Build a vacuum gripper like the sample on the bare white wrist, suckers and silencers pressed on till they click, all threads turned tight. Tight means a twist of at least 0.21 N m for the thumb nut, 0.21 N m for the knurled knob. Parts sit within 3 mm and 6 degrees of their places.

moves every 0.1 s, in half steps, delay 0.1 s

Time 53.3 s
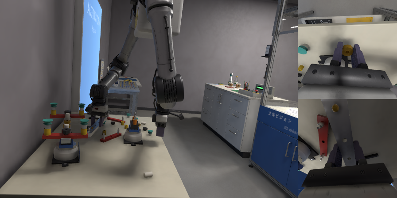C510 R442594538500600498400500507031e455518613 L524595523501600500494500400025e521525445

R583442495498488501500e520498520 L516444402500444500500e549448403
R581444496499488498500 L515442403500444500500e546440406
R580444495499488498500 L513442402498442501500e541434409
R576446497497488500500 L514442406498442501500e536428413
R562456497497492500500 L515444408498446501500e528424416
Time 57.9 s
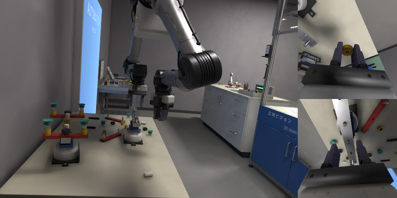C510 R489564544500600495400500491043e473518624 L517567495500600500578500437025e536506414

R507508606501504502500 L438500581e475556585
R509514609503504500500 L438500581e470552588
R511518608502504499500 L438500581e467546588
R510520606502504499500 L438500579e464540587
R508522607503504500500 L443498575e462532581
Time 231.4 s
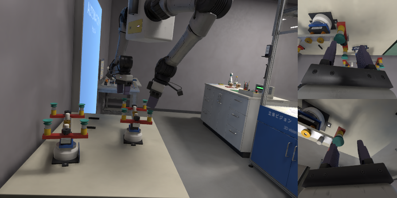C510 R466555576500600500428500569052e444528652 L508554498474596504485500401056e551444457

R455500577e461478584 L533496418
R470500554 L524498444
R481500528 L512500468
R493500510 L506500486
hold
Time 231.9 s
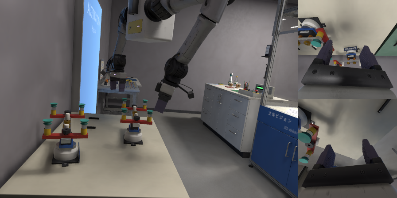C510 R456554593500600500428500569070e436524671 L516553480473596505485501401070e557434459

hold
hold
hold
R514500484500498500460
R530500465500498500460
R548498443498496501460
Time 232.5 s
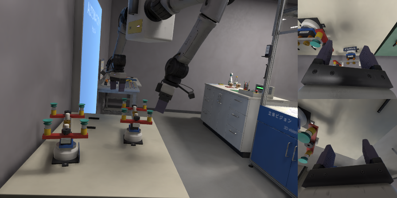C510 R457555592500600501428500569070e437524670 L516553480474596504485500401070e557434459

R561498429500496500500
R568496423500496500500
R567498421500496500460e541512410
R565504421500494500460
R564512424500494500460
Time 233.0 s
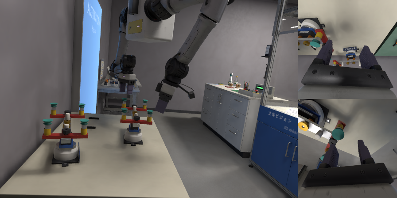C510 R473554574500600501425500566046e448529648 L516553480474596504485500401070e557434459

R560528433498496499463
R549542445498496499500
R528542467
R511536487500498500500
R499534498
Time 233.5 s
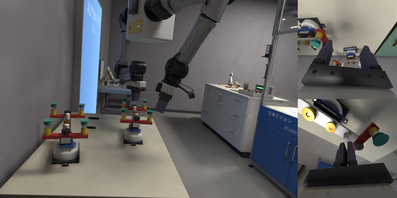C510 R487562557500600500422500563001e458529632 L516553479474596504485500401070e557434459

R498530501
R500526500
R501522502
R499518502
R499520502e492500502
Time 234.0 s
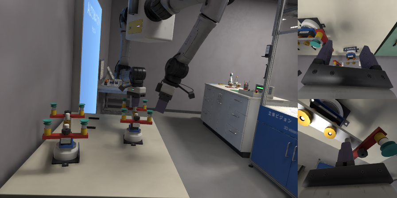C510 R487569557500600500422500563000e458529633 L516553480474596504485500401070e557434459

R499522502
hold
hold
R499502502
R499480502500500500540
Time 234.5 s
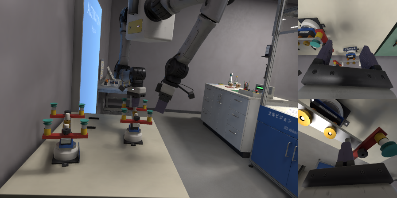C510 R487569557500600500422500563000e457529633 L516553479474596504485500401070e557434459

R497444503500500500540
R493422506500500500540
R477438527500502500540
R456464552500504500540e465504545
R442486568500504500540
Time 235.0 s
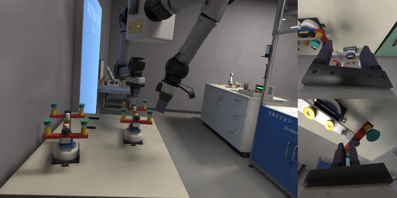C510 R483555561500600500423500563016e456529634 L516553479474596504485500401070e557434459

R436496574500506500540
R436500576500506500540
R436502576500504500540
R436502574502504501532e454484581
R439502571502506501500e456480579
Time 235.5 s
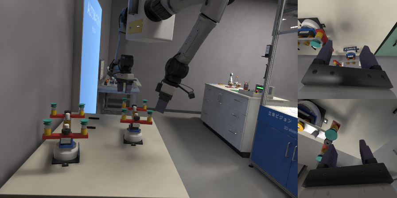C510 R466554581501600499426501567061e445528655 L516553480474596504485500401070e557434460

R452502557
R466502543500502500500
R480500524
R489500511
hold
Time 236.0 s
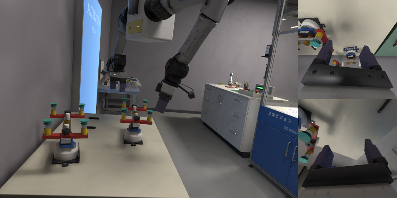C510 R456554593500600500427500569080e437524671 L516553480474596504485500401070e557434459

hold
hold
hold
hold
hold
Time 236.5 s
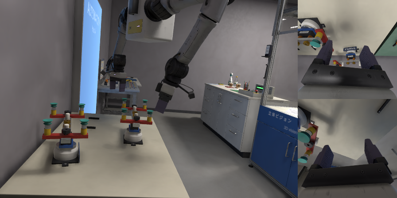C510 R456554594500600500427500569080e436523671 L516553480474596504485500401070e557434459

hold
hold
hold
hold
hold
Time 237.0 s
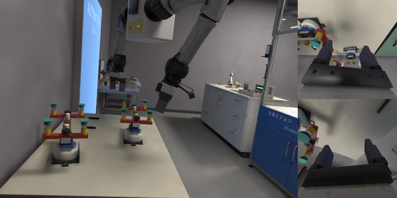C510 R456554593500600500427500569080e436523671 L516553480474596504485500401070e557434459

done
